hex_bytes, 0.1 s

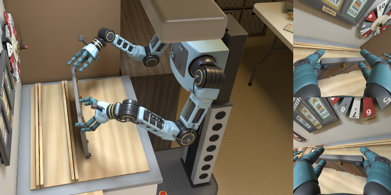R -278 985 1347, -62 42 -66, -45 49 74, 84, tips 19 -50 131, 19 51 131, -19 62 129, -19 -50 131. L -197 985 1021, -86 42 29, 5 -49 87, 84, tips 19 51 131, 19 -50 131, -19 -62 129, -19 50 131. Base. Camera 1233, 4 65 76, 100 -6 0

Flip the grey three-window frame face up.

7907E47897F87D582A3E280080080080080080080080080080080080078F82478E81F7D17EC3E3800800800800800800800800800800800800800800800
